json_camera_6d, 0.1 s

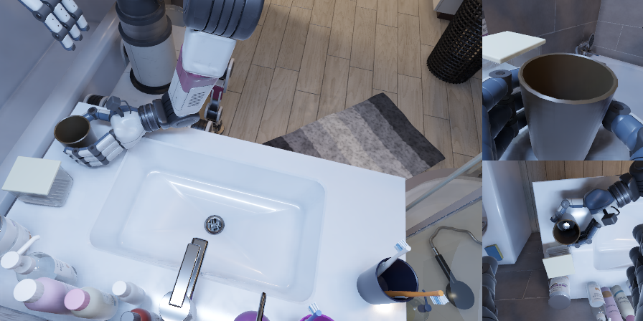R -329 -217 500, -5 48 87, 97 23 -7, 126, tips 0 -75 145, 23 74 147, 0 74 147, -23 74 147. L -354 -44 694, -95 31 -8, -31 -84 44, 58, tips 0 41 145, 23 -37 147, 0 -35 147, -23 -35 147. Camera 1466, 5 -48 -87
{"right": {"position": [-0.329, -0.217, 0.500], "rotation": [0.238, -0.844, 0.480, 0.970, 0.233, -0.073], "gripper": 0.126, "thumb": [0.000, -0.075, 0.145], "index": [0.023, 0.074, 0.147], "middle": [0.000, 0.074, 0.147], "ring": [-0.023, 0.074, 0.147]}, "left": {"position": [-0.354, -0.044, 0.694], "rotation": [-0.071, -0.447, -0.892, -0.313, -0.839, 0.445], "gripper": 0.058, "thumb": [0.000, 0.041, 0.145], "index": [0.023, -0.037, 0.147], "middle": [0.000, -0.035, 0.147], "ring": [-0.023, -0.035, 0.147]}}

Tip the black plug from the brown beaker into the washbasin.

{"right": {"position": [-0.329, -0.217, 0.500], "rotation": [0.238, -0.844, 0.480, 0.970, 0.233, -0.073], "gripper": 0.126, "thumb": [0.000, -0.075, 0.145], "index": [0.023, 0.074, 0.147], "middle": [0.000, 0.074, 0.147], "ring": [-0.023, 0.074, 0.147]}, "left": {"position": [-0.354, -0.047, 0.689], "rotation": [-0.071, -0.446, -0.892, -0.313, -0.839, 0.444], "gripper": 0.043, "thumb": [0.000, 0.027, 0.143], "index": [0.023, -0.030, 0.146], "middle": [0.000, -0.025, 0.146], "ring": [-0.023, -0.026, 0.146]}}
